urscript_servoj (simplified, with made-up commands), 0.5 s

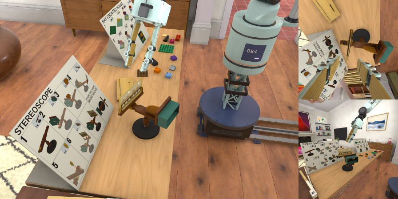R joints 44 38 96 29 21 -46, 758 -630 302, 45 -20 -87, 40 92 0, 60. Torso joints 153. Camera 1550 -472 822, -74 -10 -66, -15 99 2
servoj([0.7754, 0.6588, 1.6714, 0.5126, 0.3683, -0.8043])
rq_move(169)
set_torso([0.153])

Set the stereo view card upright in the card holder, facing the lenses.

halt
